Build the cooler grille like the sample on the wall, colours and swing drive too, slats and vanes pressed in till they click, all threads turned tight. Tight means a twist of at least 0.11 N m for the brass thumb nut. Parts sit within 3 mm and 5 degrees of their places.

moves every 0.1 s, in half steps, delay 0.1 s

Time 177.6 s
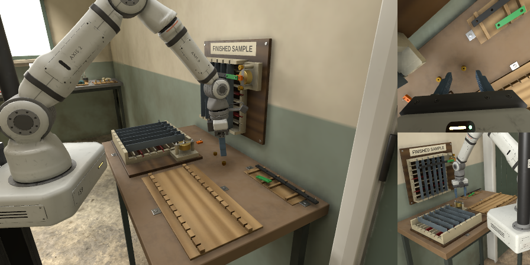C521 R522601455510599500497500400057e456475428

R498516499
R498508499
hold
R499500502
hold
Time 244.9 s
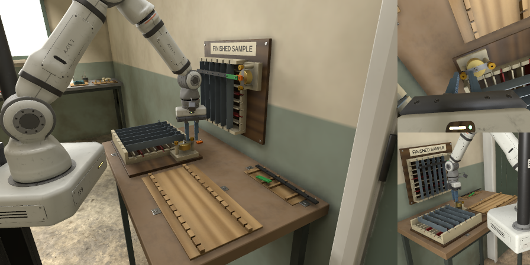C521 R493595473500600500405500469023e441467436

R500500500500388500500
R500500500500388500500
R500498500500388500500
R500498500500386500500
R498500499500386500500
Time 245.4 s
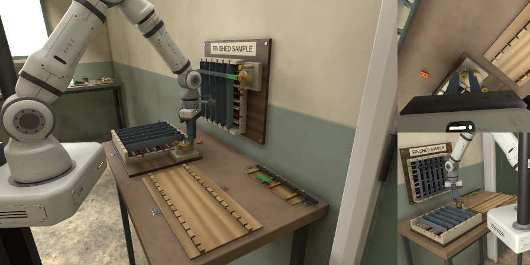C521 R493595473500600500478500403023e441467436

R500500500500388500500
R500500500500388500500
R500500500500388500500
R500500500500388500500
R500500500500388500500
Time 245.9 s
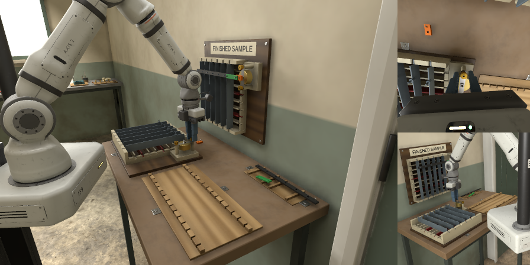C521 R493595473500600500573500432023e441467436

R500500500500386500500
R498500499500386500500
R500498500500388500500
R500498500500388500500
R500500500501388498500
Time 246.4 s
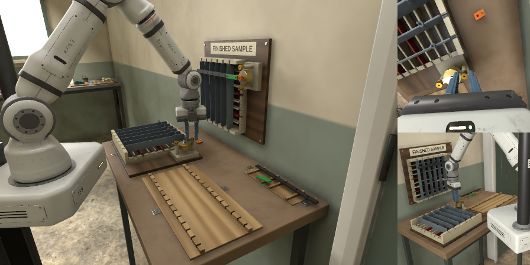C521 R493595473500600500596500529023e441467436

R498500499501388498500
R500500500500388500500
R500500500500386500500
R500500500500386500500
R500498500500392500500
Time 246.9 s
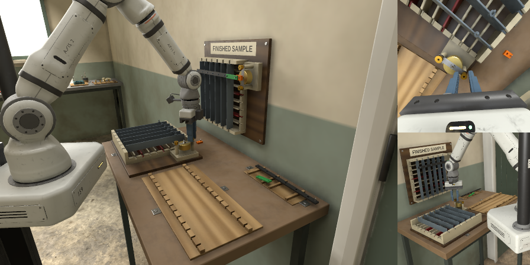C521 R493595473500600500523500597023e441467436

R500498500500416500500
R500500500500442500500
R500500500500470500500
hold
hold
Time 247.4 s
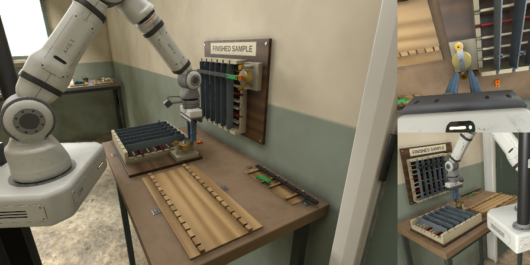C521 R493595473500600500457500590023e441467436

R500500500500500500489
R498500499500506500500
R500500500500536500500
R500500500500570500500
R500498500500594500500
R500498500500606500500
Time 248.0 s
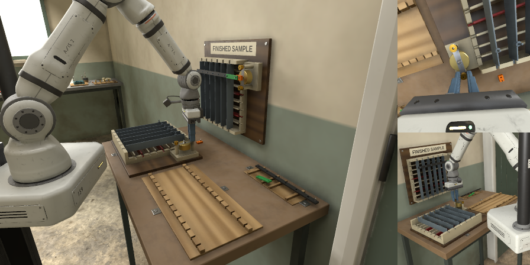C521 R493595473500600500490500600015e441467436

R501498498500610500500
R501498498500612500500
R501498498500614500500
R501498498498614499500
R499498497498612499500
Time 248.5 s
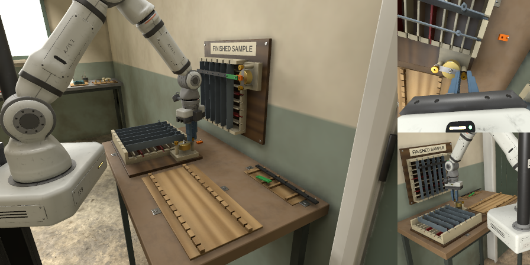C521 R493595473500600501574499567015e441467436

R499498497500612500500
R499498497500612500500
R499498497499614502500
R498498496499614502500
R498498496500612500500
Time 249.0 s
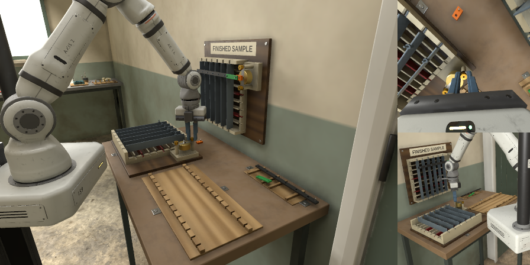C521 R493595473500600500595500470015e441467436

R498498496500612500500
R497498498499612502500
R497498498499614502500
R497498498500614500500
R497498498502612501500
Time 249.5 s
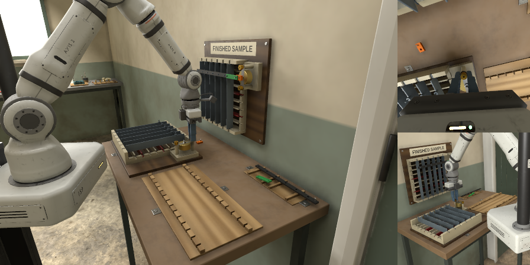C521 R493595473501600500522500402015e441467436

R496498500502612501500
R496498500499612502500
R497498501499612502500
R497498501502614501500
R497498501502614501500
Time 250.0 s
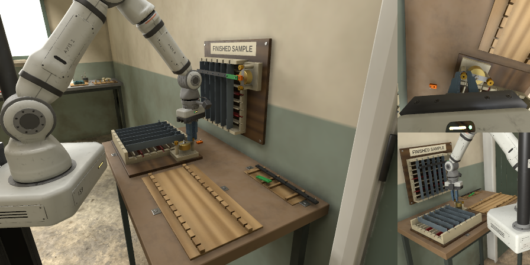C521 R493595473500600500427500432015e441467436

R497498501500612500500
R498498499500612500500
R498498499500612500500
R498498499500608500500
R498498499500586500500
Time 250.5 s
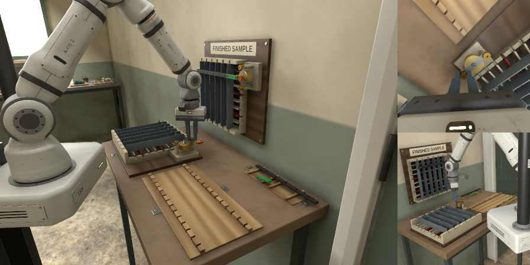C521 R493595473500600501404500529015e441467436

R498498499500558500500
R498498499500530500500
hold
hold
R498498499499500502510
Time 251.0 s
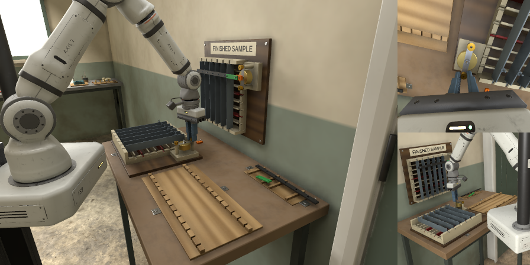C521 R493595473501600501428500569015e441467436

R498498499499494502508
R498498499500464500500
R500498500501432498500
R502500501500406500500
R500500500500394500500
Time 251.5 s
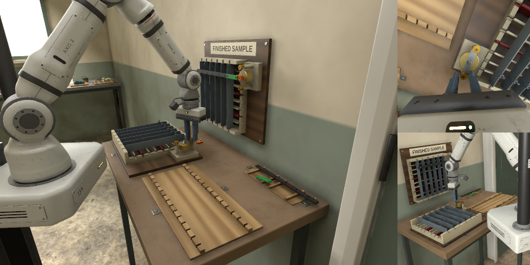C521 R493595473500600501413500549023e441467436

R500500500500388500500
R500500500500388500500
R500500500500388500500
R500500500500386500500
R500498500500386500500
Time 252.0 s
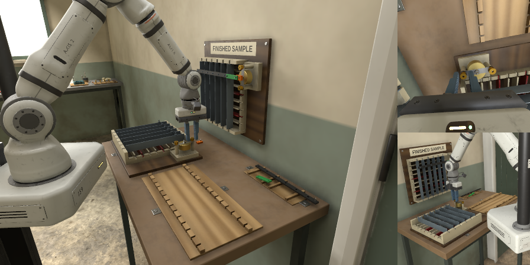C521 R493595473500600500412500452023e441467436

R500498500500388500500
R500500500500388500500
R500500500500388500500
R500500500500386500500
R500500500500386500500
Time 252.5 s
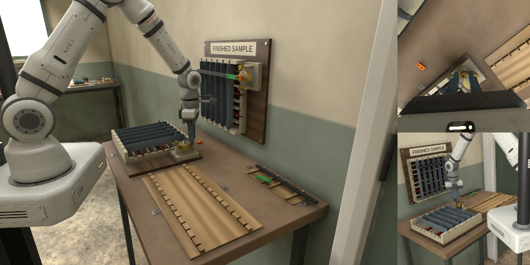C521 R493595473500600500508500400023e441467436

R500500500500388500500
R500500500500388500500
R498500499500388500500
R498498499500386500500
R500498500500386500500
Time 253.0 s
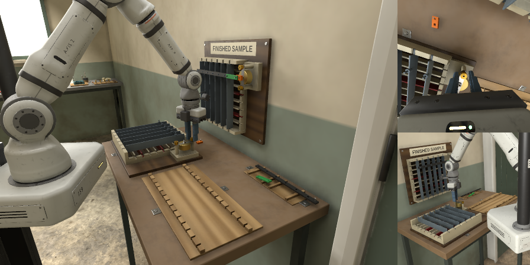C521 R493595473500600500585500448023e441467436

R500500500501388498500
R500500500501388498500
R500498500500388500500
R500498500498388499500
R500500500500386500500
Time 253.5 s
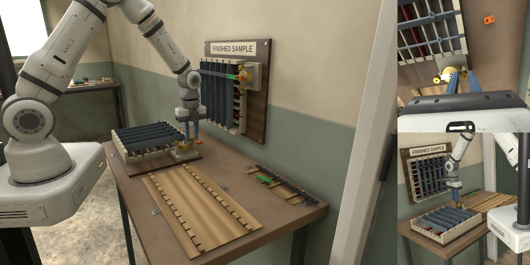C521 R493594473500600501588500548023e441467436

R500500500500386500500
R500500500500388500500
R500500500500388500500
R500500500500392500500
R500500500500414500500
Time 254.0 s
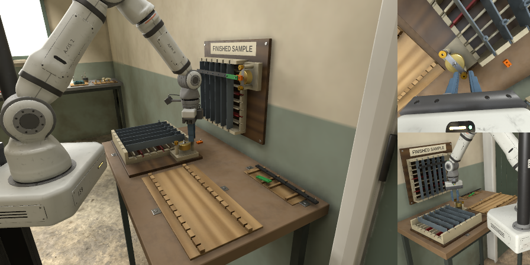C521 R493595473500600500492500600023e441467436

R500500500500442500500
R500500500500470500500
hold
hold
R498498499500502500489
